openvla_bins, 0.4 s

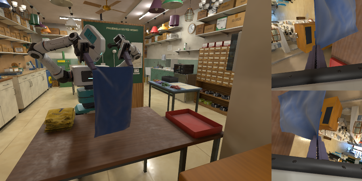R -228 -118 724, 54 76 -36, 35 -59 -73, 3. L -34 -156 831, 33 80 -50, -35 59 73, 3. Base. Camera 1306, 0 -97 -24

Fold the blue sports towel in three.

128 135 110 122 134 125 3 130 134 107 123 133 126 7 128 128 128
